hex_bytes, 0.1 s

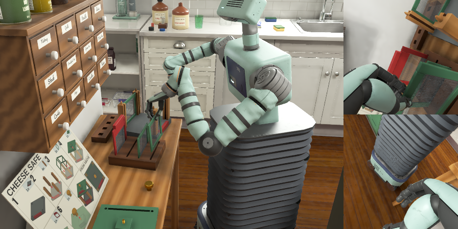R 41 842 1879, 3 94 34, 34 31 -89, 43, tips 13 12 105, 18 67 105, 4 67 106. L -73 653 1252, -10 94 -33, 97 1 -26, 1, tips 13 -32 104, 19 -45 106, 4 -46 106. Base. Camera 1583, 0 45 89, 100 0 0

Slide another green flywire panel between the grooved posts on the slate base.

8008008008008008007638008008008008008008008008008467BC6FA8458038B7FFF800800800800800800800800800800800800
